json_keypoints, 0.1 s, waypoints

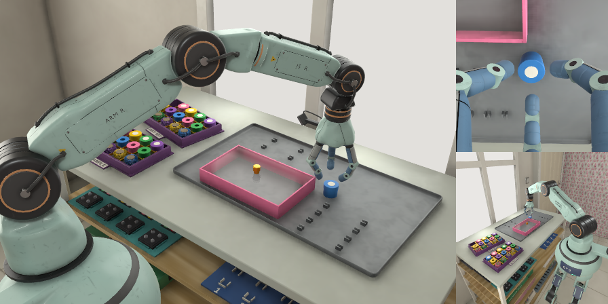R -309 -610 70, 1 0 -100, -49 -87 0, 44, tips 0 -30 146, 26 15 146, -26 15 147. Base. Camera -785 312 737, 56 -64 -52, -76 -65 -2
{"arm": {"points": [-309.9, -609.9, 189.9, -293.1, -582.0, 70.0, -324.5, -638.3, 69.8], "thumb": [0.0, -30.3, 146.4], "index": [26.1, 15.2, 146.3], "middle": [-25.9, 15.3, 146.8]}, "base": [0.0, 0.0, 0.000]}

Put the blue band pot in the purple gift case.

{"arm": {"points": [-315.5, -610.8, 186.8, -298.7, -582.4, 66.9, -330.8, -638.9, 66.6], "thumb": [0.0, -30.3, 147.2], "index": [26.2, 15.3, 146.3], "middle": [-25.7, 15.4, 146.9]}, "base": [-0.6, 0.0, 0.000]}
